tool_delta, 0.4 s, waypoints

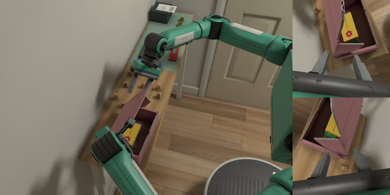R -34 824 788, -36 79 -50, -86 -49 -16, 54. L -109 817 543, -2 79 62, 62 49 -61, 54. Base. Camera 975, 0 74 68, 100 0 0

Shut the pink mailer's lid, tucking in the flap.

R499500498501501502540 L499500498500500498540 B500500500
